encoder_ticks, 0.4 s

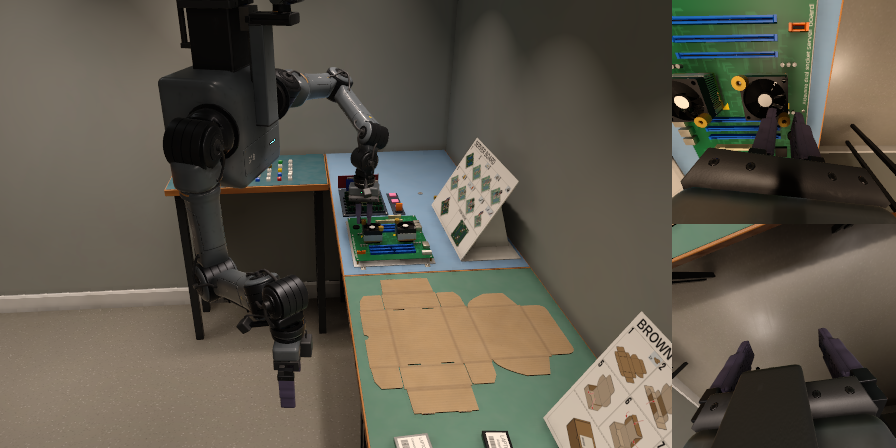R joints -3 -5 39 121 -5 -116 -48, 313 -447 99, 0 0 -100, 24 -97 0, 94. L joints 55 80 -86 130 -69 -24 -126, 271 355 85, 0 0 -100, -99 -15 0, 23. Torso joints 497. Base. Camera 656 -1265 897, -25 86 -45, 96 28 -1
2016,1990,2489,3426,1987,733,1502,94,2677,2956,1068,3527,1259,1777,617,23,497,0,0,2048

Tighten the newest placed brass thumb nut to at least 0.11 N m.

2015,1989,2488,3424,1987,736,1502,94,2683,2953,1060,3524,1259,1776,1242,23,498,0,0,2048
